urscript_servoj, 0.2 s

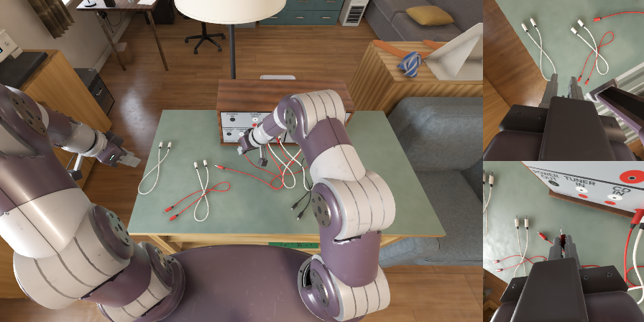R joints -13 36 30 80 60 22 -67, 558 -5 90, 26 39 -88, 46 -85 -24, 10. L joints 37 7 23 107 34 43 -103, 417 337 235, 29 -25 -92, -65 -76 0, 24. Torso joints 716. Base. Head 0 55. Camera 41 1 784, 56 0 -83, 0 -100 0
servoj([-0.2234, 0.6327, 0.5223, 1.4004, 1.0391, 0.3828, -1.1610]) # right
rq_move(227) # right
servoj([0.6441, 0.1136, 0.4040, 1.8663, 0.5966, 0.7477, -1.7991]) # left
rq_move(191) # left
set_torso([0.716])
set_base([0.000, 0.000, 0.0000])
set_head([-0.0011, 0.9608])

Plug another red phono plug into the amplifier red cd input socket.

servoj([-0.1872, 0.5399, 0.6470, 1.4116, 1.2593, 0.3113, -1.1762]) # right
rq_move(255) # right
servoj([0.6435, 0.1132, 0.4042, 1.8667, 0.5968, 0.7464, -1.7989]) # left
set_base([0.000, 0.000, -0.0001])
